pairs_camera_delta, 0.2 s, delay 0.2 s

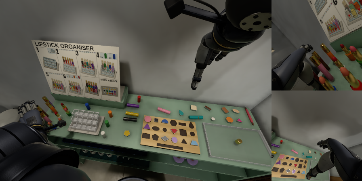R 174 -54 350, 0 66 75, 41 -68 60, 96, tips 15 -12 123, 21 106 124, 4 106 125, -13 107 122, -28 104 102. L -504 136 657, -42 17 89, 47 88 5, 96, tips 14 36 106, 21 -130 107, 4 -130 108, -13 -130 104, -30 -124 85. Base. Camera 642, 0 -66 -75

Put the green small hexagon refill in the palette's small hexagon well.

R: position x=+0 y=+0 z=+0 | L: position x=+0 y=+2 z=+0 rotation rx=+0.2 ry=+0.0 rz=+0.2 thumb thumb_x=+0 thumb_y=+0 thumb_z=-1 index index_x=+0 index_y=+0 index_z=+0 middle middle_x=+0 middle_y=+0 middle_z=+0 ring ring_x=+0 ring_y=+0 ring_z=+0 little little_x=+0 little_y=-1 little_z=-1 | base forward=+0 left=+0 turn_left=+0.0
